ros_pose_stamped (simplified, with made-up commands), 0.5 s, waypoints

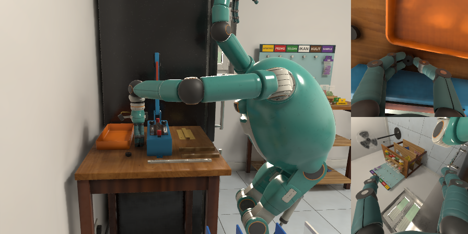R 119 -243 624, -49 -50 -71, 70 26 -66, 126, tips 0 -75 146, 12 74 147, -12 74 147. L 616 149 20, -1 1 -100, 28 -96 -1, 14, tips 0 16 145, 12 -16 146, -12 -16 146. Base. Camera 386 1253 381, 6 -97 -21, -100 -7 1
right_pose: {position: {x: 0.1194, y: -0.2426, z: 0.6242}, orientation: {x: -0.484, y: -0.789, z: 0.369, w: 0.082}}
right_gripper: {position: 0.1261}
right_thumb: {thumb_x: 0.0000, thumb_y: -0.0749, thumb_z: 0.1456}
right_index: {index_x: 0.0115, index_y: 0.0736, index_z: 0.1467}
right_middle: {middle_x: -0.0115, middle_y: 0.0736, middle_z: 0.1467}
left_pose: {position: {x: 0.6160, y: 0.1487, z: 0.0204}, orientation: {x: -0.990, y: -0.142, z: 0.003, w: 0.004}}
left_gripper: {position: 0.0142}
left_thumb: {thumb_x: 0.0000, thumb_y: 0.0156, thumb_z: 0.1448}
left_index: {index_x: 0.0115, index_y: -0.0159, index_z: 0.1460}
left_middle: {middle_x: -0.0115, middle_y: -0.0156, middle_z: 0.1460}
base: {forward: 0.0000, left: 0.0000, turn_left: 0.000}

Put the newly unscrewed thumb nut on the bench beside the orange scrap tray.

right_pose: {position: {x: 0.1194, y: -0.2428, z: 0.6241}, orientation: {x: -0.484, y: -0.789, z: 0.369, w: 0.082}}
left_pose: {position: {x: 0.6166, y: 0.1491, z: 0.0180}, orientation: {x: -0.990, y: -0.143, z: 0.002, w: 0.003}}
left_gripper: {position: 0.0254}
left_thumb: {thumb_x: 0.0000, thumb_y: 0.0223, thumb_z: 0.1451}
left_index: {index_x: 0.0115, index_y: -0.0220, index_z: 0.1461}
left_middle: {middle_x: -0.0115, middle_y: -0.0219, middle_z: 0.1462}
